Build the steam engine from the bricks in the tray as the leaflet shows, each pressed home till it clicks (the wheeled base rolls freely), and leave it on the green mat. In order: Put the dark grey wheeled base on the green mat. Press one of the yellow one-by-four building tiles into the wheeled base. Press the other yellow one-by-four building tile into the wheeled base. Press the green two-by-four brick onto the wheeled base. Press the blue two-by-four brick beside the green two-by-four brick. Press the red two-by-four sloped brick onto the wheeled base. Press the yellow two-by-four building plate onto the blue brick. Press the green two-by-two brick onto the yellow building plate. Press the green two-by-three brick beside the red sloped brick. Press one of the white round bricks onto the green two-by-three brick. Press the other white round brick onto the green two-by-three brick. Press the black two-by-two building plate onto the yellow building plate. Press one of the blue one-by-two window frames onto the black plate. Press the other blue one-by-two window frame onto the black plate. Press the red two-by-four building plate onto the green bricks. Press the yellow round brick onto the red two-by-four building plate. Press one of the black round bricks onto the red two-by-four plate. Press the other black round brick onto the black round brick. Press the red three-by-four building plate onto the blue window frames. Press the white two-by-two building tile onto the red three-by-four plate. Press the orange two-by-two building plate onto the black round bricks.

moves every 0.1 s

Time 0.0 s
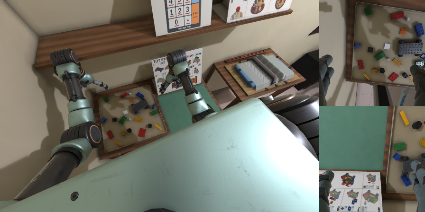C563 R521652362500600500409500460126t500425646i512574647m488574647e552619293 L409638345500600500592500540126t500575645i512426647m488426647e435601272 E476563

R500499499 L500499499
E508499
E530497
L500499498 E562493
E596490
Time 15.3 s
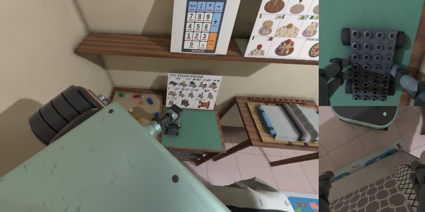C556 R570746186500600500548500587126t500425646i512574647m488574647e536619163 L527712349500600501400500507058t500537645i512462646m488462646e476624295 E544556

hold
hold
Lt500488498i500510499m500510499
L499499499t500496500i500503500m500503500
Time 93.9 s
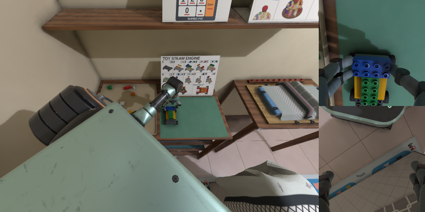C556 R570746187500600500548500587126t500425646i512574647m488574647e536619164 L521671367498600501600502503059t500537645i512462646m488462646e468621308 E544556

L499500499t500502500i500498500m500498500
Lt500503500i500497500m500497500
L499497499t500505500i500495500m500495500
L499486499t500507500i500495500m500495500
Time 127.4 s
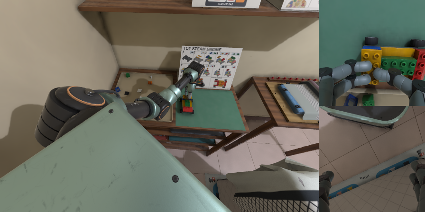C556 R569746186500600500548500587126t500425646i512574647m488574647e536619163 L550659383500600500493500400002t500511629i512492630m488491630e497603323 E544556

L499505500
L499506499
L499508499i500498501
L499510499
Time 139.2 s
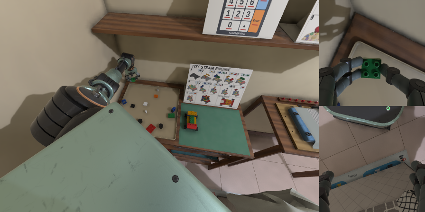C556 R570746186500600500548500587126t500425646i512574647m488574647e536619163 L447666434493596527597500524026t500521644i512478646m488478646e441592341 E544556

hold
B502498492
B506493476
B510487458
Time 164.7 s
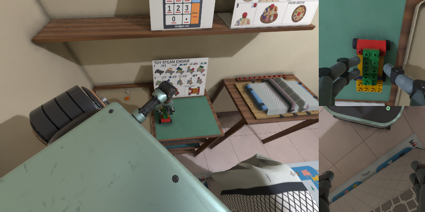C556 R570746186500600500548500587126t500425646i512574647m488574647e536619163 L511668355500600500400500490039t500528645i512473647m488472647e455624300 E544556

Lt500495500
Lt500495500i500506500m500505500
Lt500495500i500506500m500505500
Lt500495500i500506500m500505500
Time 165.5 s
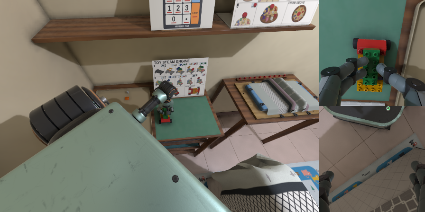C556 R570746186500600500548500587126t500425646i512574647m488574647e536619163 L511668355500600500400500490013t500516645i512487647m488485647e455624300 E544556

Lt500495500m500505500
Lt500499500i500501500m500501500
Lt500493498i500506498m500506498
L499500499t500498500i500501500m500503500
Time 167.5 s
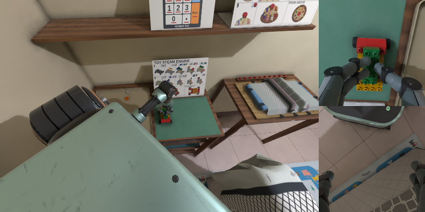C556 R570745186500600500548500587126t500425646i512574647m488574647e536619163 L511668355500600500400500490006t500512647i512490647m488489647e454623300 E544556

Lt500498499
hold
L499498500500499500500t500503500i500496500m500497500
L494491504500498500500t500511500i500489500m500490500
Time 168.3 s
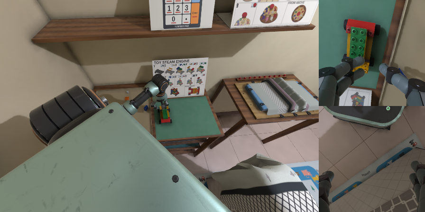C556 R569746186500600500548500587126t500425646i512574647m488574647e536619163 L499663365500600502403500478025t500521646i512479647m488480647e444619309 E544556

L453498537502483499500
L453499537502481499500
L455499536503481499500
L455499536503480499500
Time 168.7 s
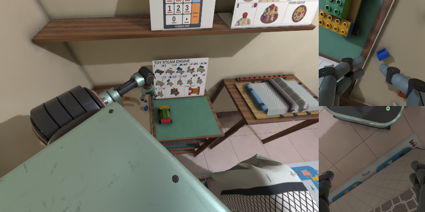C556 R570746186500600500548500587126t500425646i512574647m488574647e536619163 L481663380500600505412503452025t500521646i512479647m488480647e426605320 E544556

L455500536503479499500
L456500535503480499500
L456501535503480499500
L456502535503480498500
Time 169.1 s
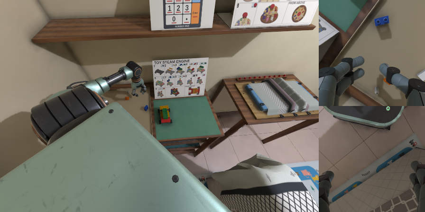C556 R570745186500600500548500587126t500425646i512574647m488574647e536619163 L462664395500600509430506429025t500521646i512479647m488480647e417593326 E544556

L455503536503480498500
L456504535503482499500
L457506534503483499500
L458510534503485499500
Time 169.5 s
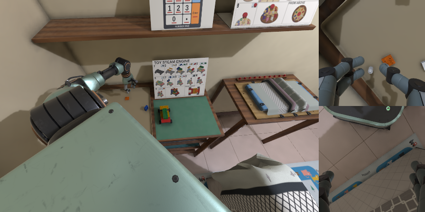C556 R570745186500600500548500587126t500425646i512574647m488574647e537619163 L444666410500599512451510414025t500521646i512479647m488480647e417588330 E544556

L463513530503488499500
L474517521502491499500
L485517512501495500500
L494512504501498500500
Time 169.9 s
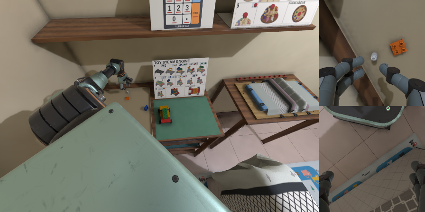C556 R570745186500600500548500587126t500425646i512574647m488574647e537619163 L434672418500599513461512409025t500521646i512479647m488480647e425591334 E544556

hold
hold
L500498499
hold
hold
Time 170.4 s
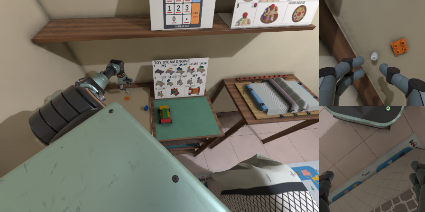C556 R570745186500600500548500587126t500425646i512574647m488574647e537619163 L434673418500599514461513409025t500521646i512479647m488480647e426592335 E544556

hold
hold
L501498498
hold
L501498498
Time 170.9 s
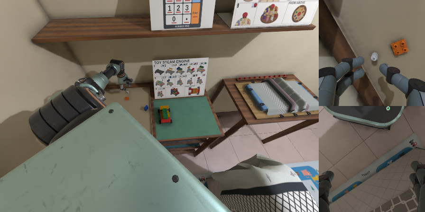C556 R570746186500600500548500587126t500425646i512574647m488574647e536619163 L434673418500599514461513409025t500521646i512479647m488480647e426592334 E544556

hold
hold
hold
L500506499500496500500
L501515499500492500500
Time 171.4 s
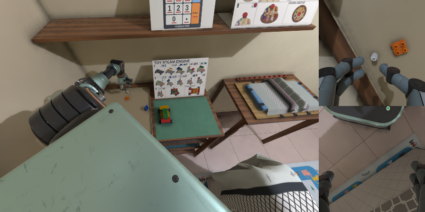C556 R570746186500600500548500587126t500425646i512574647m488574647e536619163 L434673418500599514461513409025t500521646i512479647m488480647e427592334 E544556

L502524500500489500500
L501528500500489501500
L501525499500492501500
L501518499
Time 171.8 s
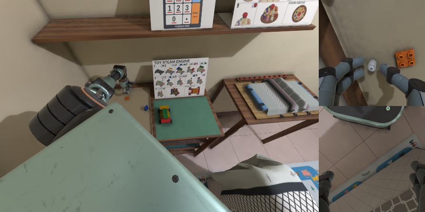C556 R570745186500600500548500587126t500425646i512574647m488574647e536619163 L434684418498599513475512404025t500521646i512479647m488480647e437595337 E544556

L500508499
hold
hold
hold
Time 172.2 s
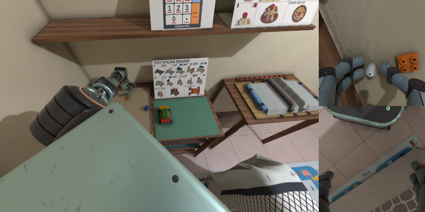C556 R570746186500600500548500587126t500425646i512574647m488574647e536619163 L434687418497599513476512404025t500521646i512479647m488480647e440595339 E544556

hold
Lt500495500i500505500m500506500
Lt500494500i500506500
Lt500494500i500506500m500506500
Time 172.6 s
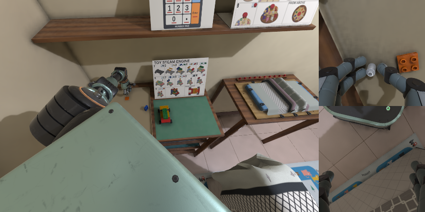C556 R570746186500600500548500587126t500425646i512574647m488574647e536619163 L434687418497599513476512404016t500517646i512483647m488484647e440595338 E544556

Lt500494500i500506500m500506500
Lt500497500i500503500m500502500
Lt500495498i500504498m500505498
Lt500491496i500506497m500509496
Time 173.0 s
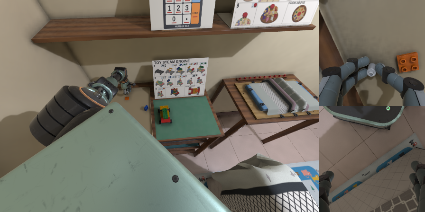C556 R570746186500600500548500587126t500425646i512574647m488574647e536619163 L434687418497599513476512404010t500514646i512488647m488486647e440595339 E544556

L500499499t500488494i500508496m500512495
L500497499
L501487499t500489495i500505498m500513495
L503476497t500490496i500502500
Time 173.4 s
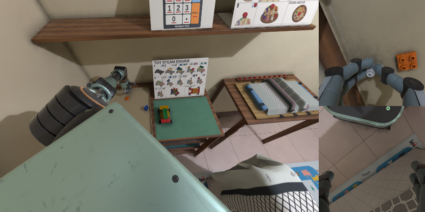C556 R570746186500600500548500587126t500425646i512574647m488574647e536619162 L435684418497599513476512404003t500511644i512496643m488486647e438595337 E544556

L510471490501501500500
L518472482500502499500
L525473478500502499500
L534475472500502499500
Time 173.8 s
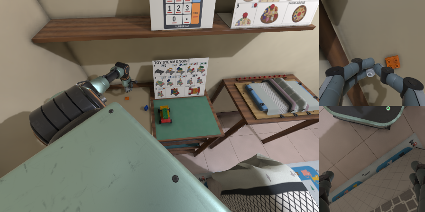C556 R570745186501600500548500587126t500425646i512574647m488574647e537619163 L443673412497599514474513404003t500511644i512496643m488486647e424594331 E544556

L545479464499503500500
L551484459499504500500
L553487458500505499500
L553490457500505499500
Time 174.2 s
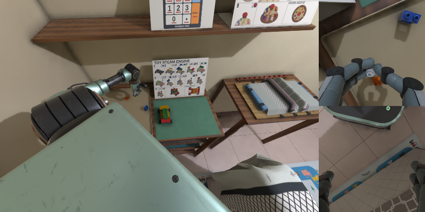C556 R570746186500600500548500587126t500425646i512574647m488574647e536619163 L463668395498599515468513406003t500511644i512496643m488486647e417594325 E544556

L552493457499505499500
L552495458499505500500
L552497458500505500500
L553498458500504500500
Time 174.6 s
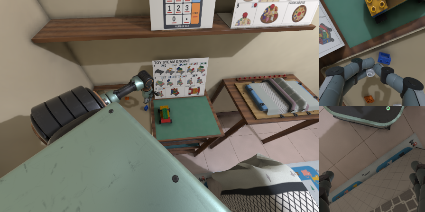C556 R570745186500600500548500587126t500425646i512574647m488574647e536619163 L484666378499599514462513408003t500511644i512496643m488486647e424606318 E544556

L552498458500504500500
L552498458500504500500
L552499457500504500500
L550499459499504500500
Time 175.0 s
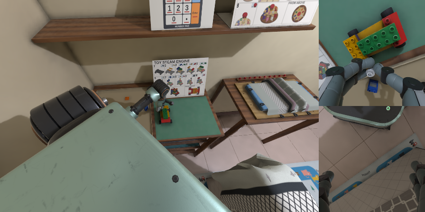C556 R570746186500600500548500587126t500425646i512574647m488574647e536619163 L505666361500599514457513411003t500511644i512496643m488486647e444621303 E544556

L545499463500503500500m500514494
L536499470500502500500
L527499477
L514499488500501500500
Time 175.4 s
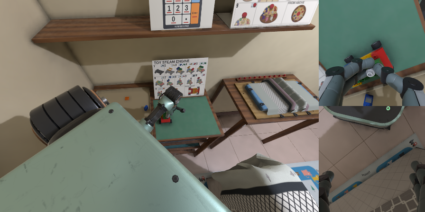C556 R569746186500600500548500587126t500425646i512574647m488574647e536619163 L518665351500599514455513412003t500511644i512496643m488486647e463626288 E544556

L504500495
hold
L499500500
hold
hold
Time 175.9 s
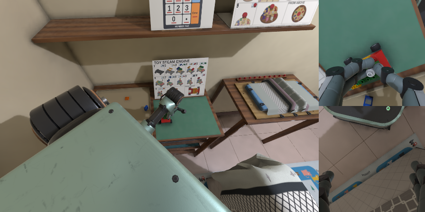C556 R570746186500600500548500587126t500425646i512574647m488574647e536619163 L519666350500599514454513412003t500511644i512496643m488486647e465626286 E544556

L499500500
Lt500491497m500515494
hold
L499500500
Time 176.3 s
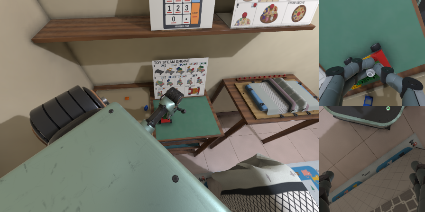C556 R570746186500600500548500587126t500425646i512574647m488574647e536619163 L519666350500599514454513412003t500511645i512496643m488486647e465626286 E544556

hold
hold
L501508499
L501516499
L500519499
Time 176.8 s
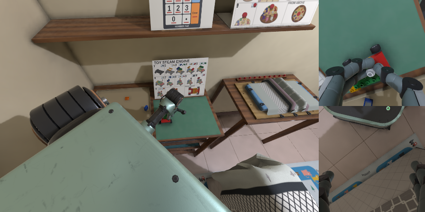C556 R570746186500600500548500587126t500425646i512574647m488574647e536619163 L520669350500599514454512412003t500511645i512496643m488486647e465626286 E544556

L498515500t500492496m500514494
L498509500
hold
hold
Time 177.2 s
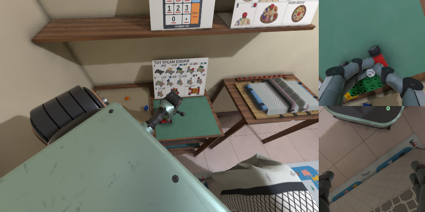C556 R570746186500600500548500587126t500425646i512574647m488574647e536619163 L519674350500599514454513412003t500512645i512496643m488487647e464626285 E544556

hold
L499500499
hold
L499501499
L499502500
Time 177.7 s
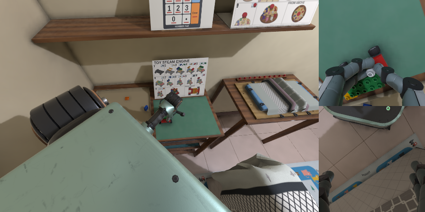C556 R570746186500600500548500587126t500425646i512574647m488574647e536619163 L519674350500599514454513412003t500512645i512496643m488487647e464626285 E544556

L499503500
L499503500
L499504499
L499505499
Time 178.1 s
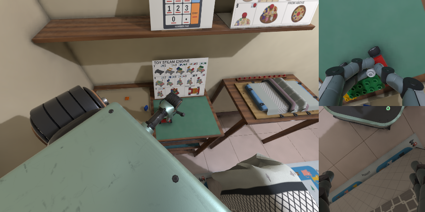C556 R570746186500600500548500587126t500425646i512574647m488574647e536619163 L519675350500599514454513412003t500512645i512496643m488487646e464626285 E544556

L499505499
L499504500
hold
hold
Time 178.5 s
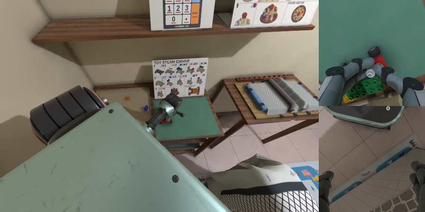C556 R570746186500600500548500587126t500425646i512574647m488574647e536619163 L519676350501599514454513412003t500511644i512496643m488487646e464627285 E544556

hold
hold
L499501500t500496499m500508498
L500499500500500500500t500501500m500501500
L500499500t500502500i500498500m500499500
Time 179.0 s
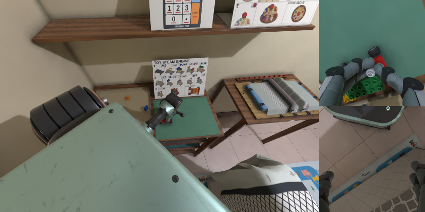C556 R570746186500600500548500587126t500425646i512574647m488574647e536619163 L519675350500599514454513412005t500513645i512496643m488486647e464626285 E544556

L500499500t500502499i500497500m500497499
L500499500t500503499i500495500m500496499
Lt500507501i500490502m500494500
L500498500i500489502m500496500
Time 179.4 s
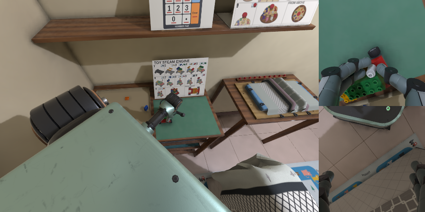C556 R570746186500600500548500587126t500425646i512574647m488574647e536619163 L519675350500599514454513412016t500518645i512489644m488481646e464626285 E544556

L501496500t500505501i500490502
L501488500i500493502
L498480500500499500500
L485476501499492499500
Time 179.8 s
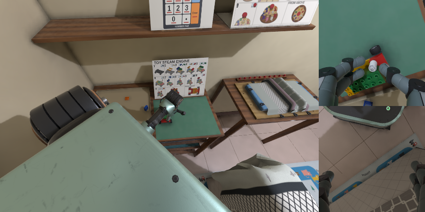C556 R569746186500600500548500587126t500425646i512574647m488574647e536619163 L519670350500599514456513411024t500521645i512481646m488480646e464626285 E544556

L471478502497485498500
L460485504495478497500
L456493505494475497500
L456499505494473498500
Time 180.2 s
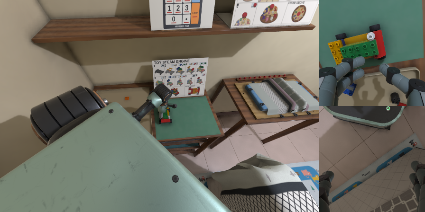C556 R570746186500600500548500587126t500425646i512574647m488574647e536619163 L503665352501600508486508401025t500521645i512480646m488480646e447624295 E544556

L458503504494473499500i500499500
L462508503495475499500
L466514503496478499500
L477518502497484500500
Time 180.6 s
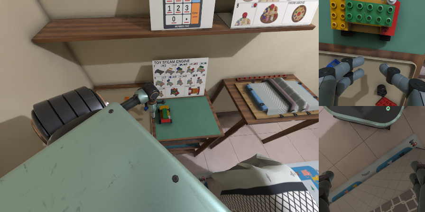C556 R570746186500600500548500587126t500425646i512574647m488574647e536619163 L488669353500600502519502402025t500521645i512479646m488480646e427614304 E544556

L488518501498490500500
L496511500
L499504499
L500500499500500500500
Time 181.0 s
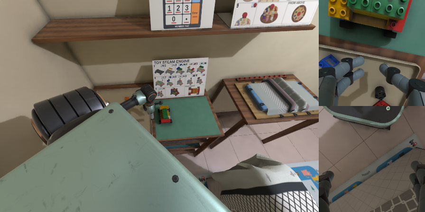C556 R570746186500600500548500587126t500425646i512574647m488574647e536619163 L487673353500600500525500403025t500521645i512479646m488480646e424613303 E544556

hold
R500499500 L500498500
R500495500e500496500 L500494500e501496500
R500488499e500488500 L500488500e501489500
R500480499e500481499 L500480499e500481500
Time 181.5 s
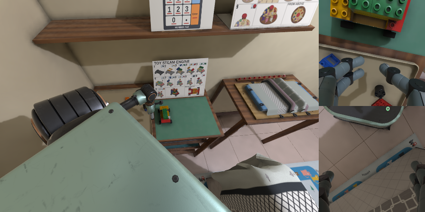C556 R570745186500600500548500587126t500425646i512574647m488574647e536619163 L487673353500600500525500403025t500521645i512479646m488480646e425613304 E544556

R500474499e498476497 L500473499e499476502
R500473500e498475496 L500472499e498476502
R500474500e498476497 L500474500e499477502
R500478500e500479500 L500478500e500479500
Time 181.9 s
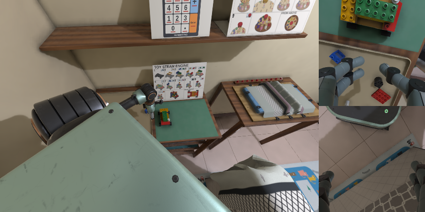C556 R570744186500600500548500587126t500425646i512574647m488574647e536618161 L487671353500600500525500403025t500521645i512479646m488480646e424613304 E544556

R500479499e501479501 L500479500e500479500
R500479500e501479501 L500479499e501479499
R500479500e501479501 L500479499e501479499
R500483500e502481504 L500482499e502480497
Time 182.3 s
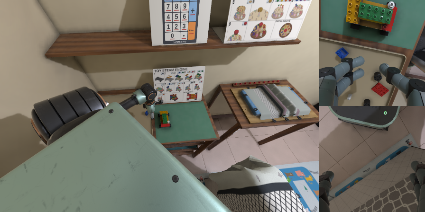C556 R570744186500600500548500587126t500425646i512574647m488574647e536617162 L487672353500600500525500403025t500521645i512479646m488480646e424612304 E544556

R500490499e503487505 L499489499e502486497
hold
L500500500
hold
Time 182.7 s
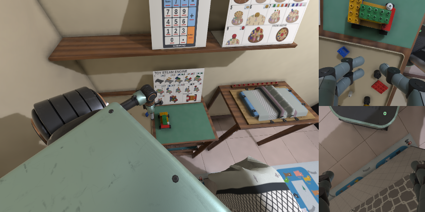C556 R570746186500600500549500587126t500425646i512574647m488574647e536619163 L487674353500600500525500403025t500521645i512479646m488480646e425613303 E544556

hold
L494493508500497500500
L487489519500493501500
L477491533501487502500
